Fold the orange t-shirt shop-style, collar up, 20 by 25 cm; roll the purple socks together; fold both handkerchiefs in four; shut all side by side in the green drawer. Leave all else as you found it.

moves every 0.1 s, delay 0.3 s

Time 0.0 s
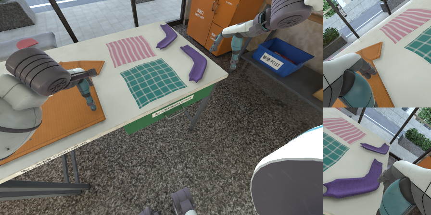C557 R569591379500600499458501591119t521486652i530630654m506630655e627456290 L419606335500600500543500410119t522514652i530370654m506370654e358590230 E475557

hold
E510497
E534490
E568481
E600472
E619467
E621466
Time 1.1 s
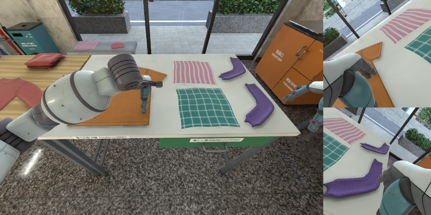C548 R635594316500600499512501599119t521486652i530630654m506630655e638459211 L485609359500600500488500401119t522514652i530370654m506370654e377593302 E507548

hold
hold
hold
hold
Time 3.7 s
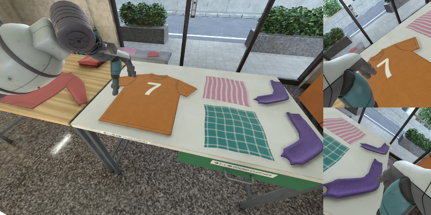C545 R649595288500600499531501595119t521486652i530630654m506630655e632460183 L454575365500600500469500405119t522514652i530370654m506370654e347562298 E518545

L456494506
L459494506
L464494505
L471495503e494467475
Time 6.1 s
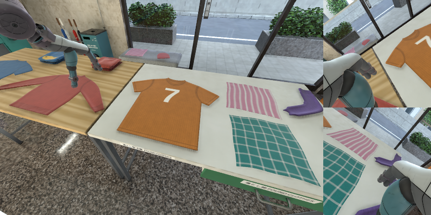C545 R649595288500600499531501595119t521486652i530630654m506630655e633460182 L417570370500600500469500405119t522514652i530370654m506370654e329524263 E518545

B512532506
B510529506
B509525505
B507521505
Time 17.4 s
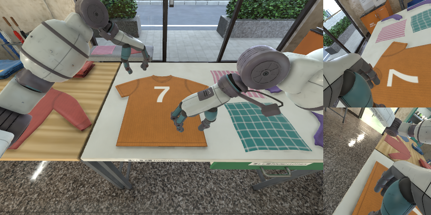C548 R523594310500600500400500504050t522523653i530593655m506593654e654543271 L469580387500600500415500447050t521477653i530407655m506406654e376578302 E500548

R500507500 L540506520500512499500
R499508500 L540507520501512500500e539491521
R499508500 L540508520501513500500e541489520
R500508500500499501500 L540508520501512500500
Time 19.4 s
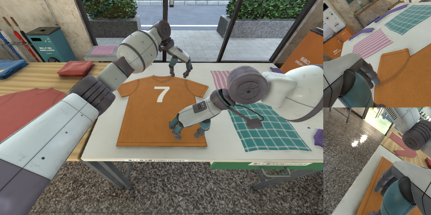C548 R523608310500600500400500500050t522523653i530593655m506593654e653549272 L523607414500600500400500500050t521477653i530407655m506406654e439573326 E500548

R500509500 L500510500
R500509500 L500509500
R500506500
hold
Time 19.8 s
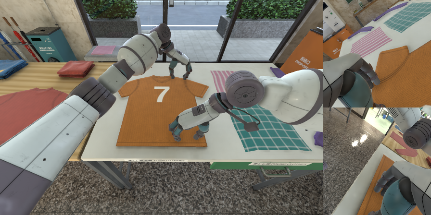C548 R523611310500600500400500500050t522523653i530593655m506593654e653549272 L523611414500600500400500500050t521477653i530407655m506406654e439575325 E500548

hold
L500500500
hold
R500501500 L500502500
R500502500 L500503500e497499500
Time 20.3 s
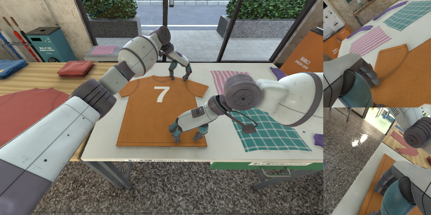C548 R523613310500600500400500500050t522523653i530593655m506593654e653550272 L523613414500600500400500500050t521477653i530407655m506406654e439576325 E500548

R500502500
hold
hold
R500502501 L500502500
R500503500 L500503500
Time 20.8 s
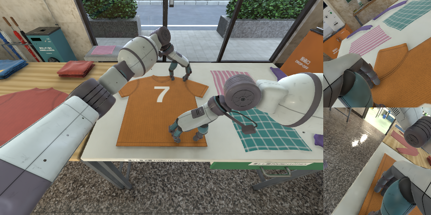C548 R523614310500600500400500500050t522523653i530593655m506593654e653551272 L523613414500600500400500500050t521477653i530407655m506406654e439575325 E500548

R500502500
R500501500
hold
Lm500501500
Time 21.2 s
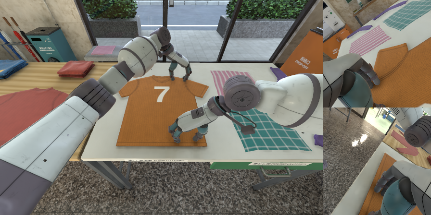C548 R523615310500600500400500500050t521523653i530593655m506593654e653551272 L523614414500600500400500500050t521477653i530407655m506406654e439575325 E500548

L500503500500500500500
R500503500 L500503500500500499500
R500504500i500501499 L499504500500500499500
L499504501500500499500i501499500m499500501
R500504501 Lt501500501
Ri501500500
hold
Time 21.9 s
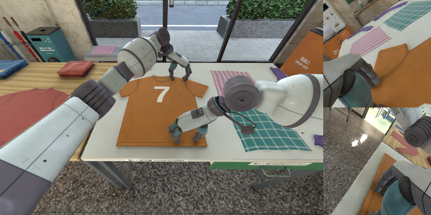C548 R523615311500600500400500500050t521523653i530593655m506593654e653551272 L523614414502600500400502500049t521477653i530407655m506407654e438576325 E500548

Lm500499500
Rt500502500i500499501m500498500 Lt500497500i500502500m501504500
R500503500t500505500i499496501m500495500 L500504500t500494500i499505500m501506500
L500503500
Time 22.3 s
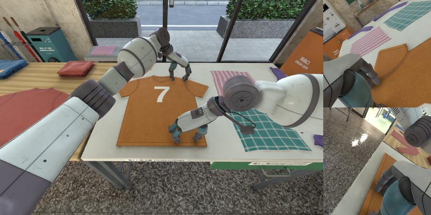C548 R522615311500600500400500500050t521523653i530593654m506593654e653551273 L523614414502600500400502500049t521477654i530407655m505407655e438576325 E500548

Rt500505500i500495500m500495500 Lt500494500i500505500m500506500
R501503501t500505500i500494500m500495500 Lt500495500i500505500m500506500
Ri500494500m500495500 Lt500494500i500505500m500506500
Rt500505500i500494500m500495500 Lt500494500i500505500m500506500
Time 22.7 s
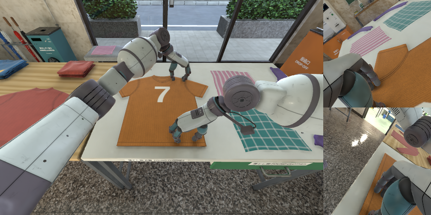C548 R522615311500600500400500500043t521526653i530590655m506589654e653551272 L523614414501600500400501500041t521473654i530411655m506413655e438576325 E500548

Rt500505500i500494500m500495500 Lt500494500i500505500m500506500
Rt500505500i500494500m500495500 Lt500494500i500505500m500506500
Rt500505500i500494500m500495500 Lt500493499i500505500m500506499
Rt500506500i500493500m500495500 Lt500493499i500506500m500506499
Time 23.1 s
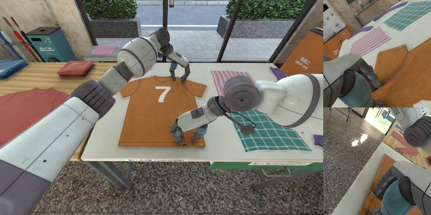C548 R522615311500600500400500500033t521530653i530584655m506583654e653551272 L523614414502600500400502500029t521468654i530417655m506420655e438576325 E500548

Rt500506500i500493500m500495500 Lt501493500i500506500m500506500
Rt500506500i500493500m500495500 Li500506500m500505500
Rt501506499i500493499m500495500 Lt500495500i500506500m500505500
Rt501506499i500493499m500495500 Lt500494500i500506500m500506500
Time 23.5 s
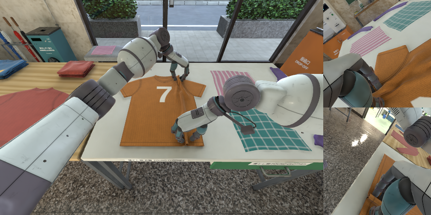C548 R522615311500600500400500500021t521535654i530576655m506577654e653551272 L523614414502600500400502500015t521461653i530424655m506427654e438576325 E500548

Rt501506500i500493500m500495500 Lt500493500i500506500m500505500
Rm500495500 Lt500494500i500507500m500505500
Rt500505500i500494500m500495500 Lt500493499i500507499m500505499
Rt500507500i500493499m500495500 Li500505498m500502499
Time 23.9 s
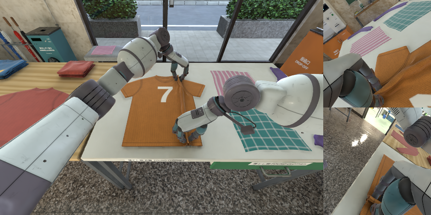C548 R522615311500600500400500500008t521541653i530569655m506570654e653551272 L523614414502600500400502500003t521456654i530431655m506434655e438576325 E500548

Rt500508500m500495500 Lt502480494i499513495m500507497
Rt501505499m500499500 Lt503468488i499520492m501510495
Rt502519494i499488496m500493497 Lt504462483i499525489m501513493
Rt504531488i499480492m501489495
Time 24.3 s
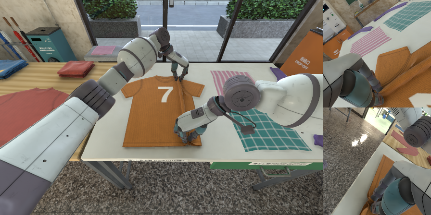C548 R522615311500600500400500500000t521544654i530564655m506565655e653551272 L523614414502600500400502500000t521455655i530434655m506436655e438576325 E500548

Rt505539484i499476489m501487494
Rm501489494
Rt506538484
hold
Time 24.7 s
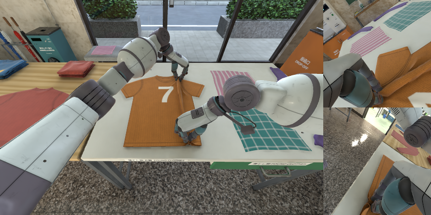C548 R523615311500600500400500500000t520545654i527562655m506562654e653551272 L523614414502600500400502500000t520453654i528434656m506438654e438576325 E500548

hold
R499498500i499477489 L499499502
R499493500 L498493502500500501500
R498488500 L498487501
R497483500 L497482500
R494481499 L494481500500500501500
R491482499e497491508 L491481501
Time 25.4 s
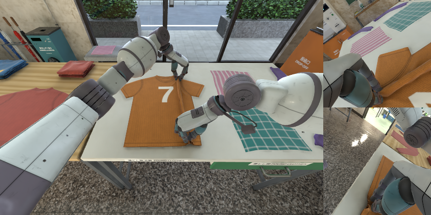C548 R522613310500600500400500500000t520546654i530561654m506562654e653550272 L522613414501600500400501500000t520453654i528434656m506438654e438575325 E500548

R489483500 L489482501
R487483500 L488483501
R486484499 L487484500
R487483500 L487484500
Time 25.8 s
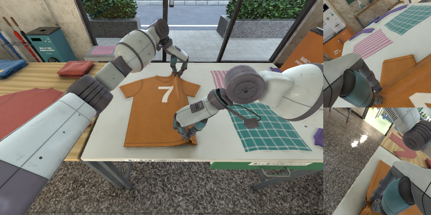C548 R520606310500600500400500500000t520546654i531561654m506562654e651548275 L520605414500600500400500500000t520453654i528434656m506438654e436572326 E500548

R487484500 L486484500
R486484500 L486484500
R486484500 L486484500
R487485499 L487484500
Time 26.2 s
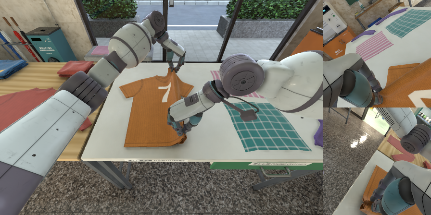C548 R514599310500600500400500500000t520546654i531561654m506562654e648546280 L515598414500600500400500500000t520453654i528434656m506438654e433570327 E500548

R488486499e493491511 L488485500
R489487500 L489487500
R491489500 L491490500
R493492500 L493493501e494494500
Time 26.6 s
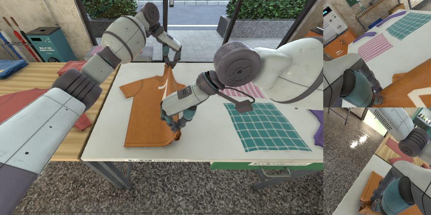C548 R509592310500600500400500500000t520546654i531561654m506562654e644543286 L509591414500600500400500500000t520453654i528434656m506438654e429567327 E500548

hold
L499498500
hold
hold
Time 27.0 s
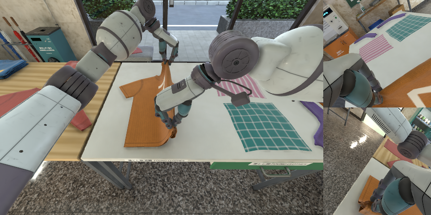C548 R505587310500600500400500500000t520546654i531561654m506562654e641540290 L505586414500600500400500500000t520453654i528434656m506438654e426565327 E500548

hold
hold
hold
hold
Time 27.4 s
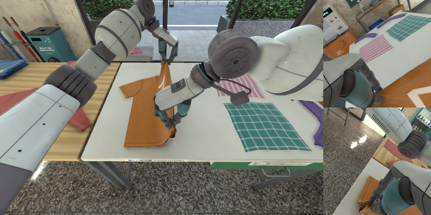C548 R504587310500600500400500500000t520546654i531561654m506562654e641540290 L504586414500600500400500500000t520453654i528434656m506438654e426564327 E500548

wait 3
R499499500
R496496500 L496497500
R493493500 L492493500
R489489500 L488488501
R486486499 L486486500
R485485499 L485485500
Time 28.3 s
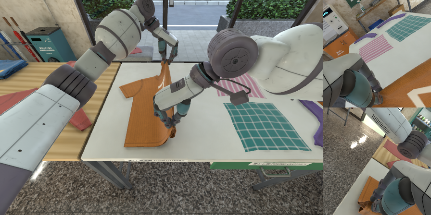C548 R504586310500600500400500500000t520546654i531561654m506562654e640540291 L504585414500600500400500500000t520453654i528434656m506438654e425564327 E500548

R485485500 L485485500
R485485500 L485485501
R485485499e488489512 L485485501
R485484499e486488512 L485485500
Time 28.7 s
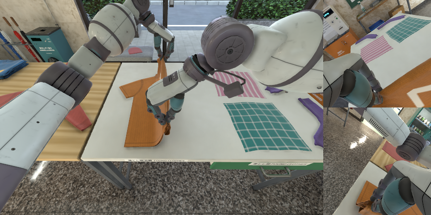C548 R498581310500600500400500500000t520546654i531561654m506562654e636538296 L498580414500600500400500500000t520453654i528434656m506438654e422562327 E500548

R485485500e488488511 L486485499
R488488500e489492509 L488488500
R492492500e493496506 L492493501
R496496500e497498503 L496496501
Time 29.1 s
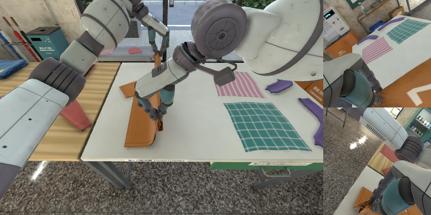C548 R492574310500600500400500500000t520546654i531561654m506562654e630533301 L492573414500600500400500500000t520453654i528434656m506438654e419559327 E500548

hold
hold
hold
hold
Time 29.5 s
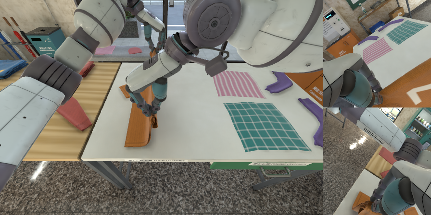C548 R488571310500600500400500500000t520546654i531561654m506562654e626531304 L488570414500600500400500500000t520453654i528434656m506438654e417557327 E500548

hold
hold
hold
hold
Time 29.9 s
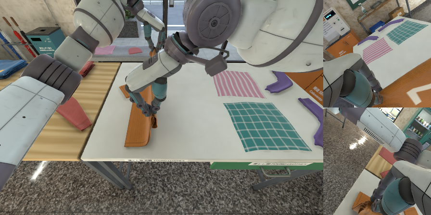C548 R488570310500600500400500500000t520546654i531561654m506562654e626530304 L488569414500600500400500500000t520453654i528434656m506438654e417557327 E500548

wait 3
R503503500 L503503500
R506507500 L506507500
R509510500 L509510500
R511511500 L511511500
R512512500 L512512500
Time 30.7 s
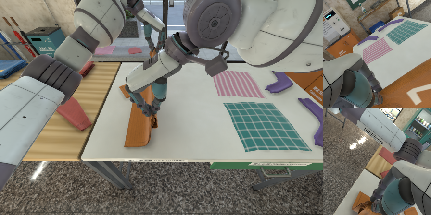C548 R489571310500600500400500500000t520546654i531561654m506562654e627531304 L489570414500600500400500500000t520453654i528434656m506438654e417557327 E500548

R512513500 L512513500
R512513500 L512514500
R512513500 L512514500
R513513500 L512513500
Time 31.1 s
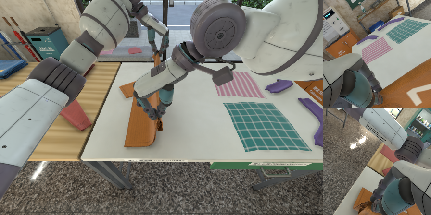C548 R493576310500600500400500500000t520546654i531561654m506562654e630534301 L493574414500600500400500500000t520453654i528434656m506438654e419559327 E500548

R512513500e511504488 L513513500e504504500
R512513500 L513513500
R512513500 L512512500
R512513500 L512513500
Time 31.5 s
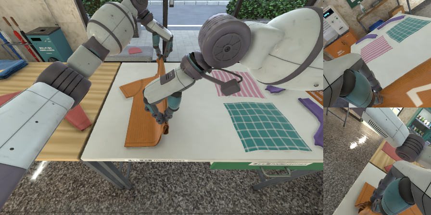C548 R498581310500600500400500500000t520546654i531561654m506562654e635538296 L498580414500600500400500500000t520453654i528434656m506438654e422562327 E500548

R513513500 L512514500
R513514500 L512513500
R512513500 L512513500
R512513500 L512513500
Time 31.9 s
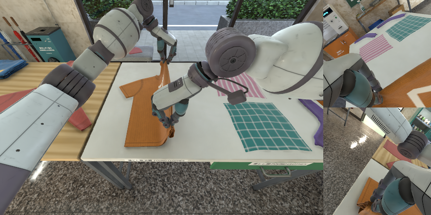C548 R503587310500600500400500500000t520546654i531561654m506562654e640540291 L504586414500600500400500500000t520453654i528434656m506438654e425564327 E500548

R512513500 L512513500
R512513500 L513513500
R512513500e509501488 L513513500
R513513500 L512513500
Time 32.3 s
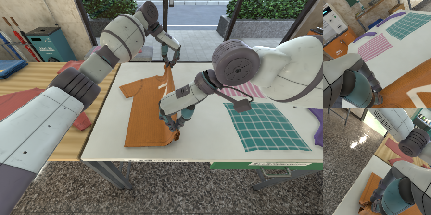C548 R509593310500600500400500500000t520546654i531561654m506562654e644543286 L509592414500600500400500500000t520453654i528434656m506438654e428567327 E500548

R512513500 L512512500
R513513500 L512513499
R513513500 L513513500
R513513500 L513513500
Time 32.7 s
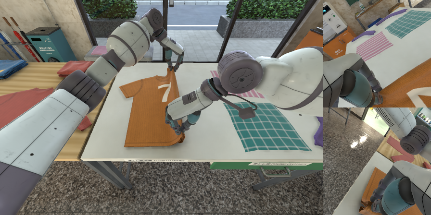C548 R514598310500600500400500500000t520546654i531561654m506562654e648545281 L514597414500600500400500500000t520453654i528434656m506438654e432569327 E500548

R513512500 L513512500
R513511500 L513512500
R514511500 L514511500
R513510500 L513510500
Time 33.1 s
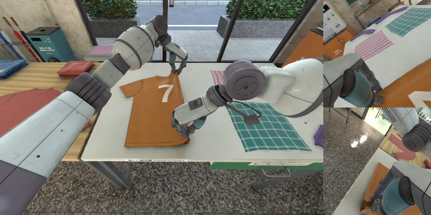C548 R519604310500600500400500500000t520546654i531561654m506562654e651547275 L520603414500600500400500500000t520453654i528434656m506438654e436571326 E500548

R512509500 L512509500
R509508500 L509507500
R507506500 L506505500
L503503500
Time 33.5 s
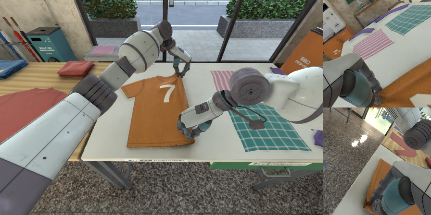C548 R525609310500600500400500500000t520546654i531561654m506562654e655549269 L525608414500600500400500500000t520453654i528434656m506438654e441573326 E500548

R501501500
hold
hold
R500502500t505536484i498479490 L500502500t505464484m501511494
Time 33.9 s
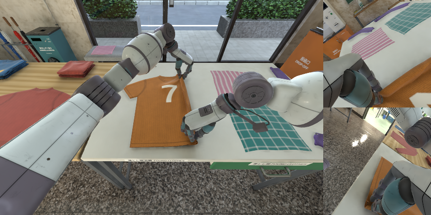C548 R528611310500600500400500500000t520546654i531561654m506562654e656549266 L528610414500600500400500500000t520453654i528434656m506438654e444573326 E500548

R500503500t504523490i498491495m500500497 L501503500t504477490i501513494m501501497
R501503500t502496498i500516502m500513500 L502503500t502504498i502490499m500482501
R503501500t502478500i500527501m500527501 L503501500t501522499i501478500m501477501
R504500500t502473500i501526500m500524500 L503500500t501527500i500473499m500472500
R504500500i500519499m500517500 L503499500m500483500
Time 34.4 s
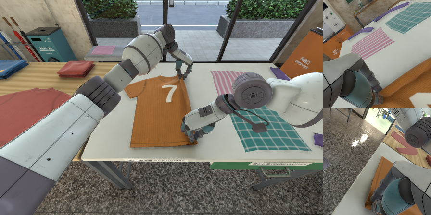C548 R528612310500600500400500500000t519547654i529562655m506562654e656550267 L528611414500600500400500500000t520453654i528434656m505437654e444574326 E500548

R503500500t500492500i500510499m500509500 L503500500t500509500i500491499
R503500500i500504500 L504500500i500498500
R504500500 L504500500
R504500500 L503500500t500499500
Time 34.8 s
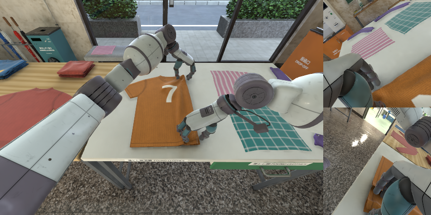C548 R529612310500600500400500500045t521524653i530589655m506589654e657550265 L530611414500600500400500500047t521476653i530408654m506409654e445573326 E500548

R504500500 L503500500i500501500
R503500500 L503500500
R503500500 L504500500
R503500500 L504500500
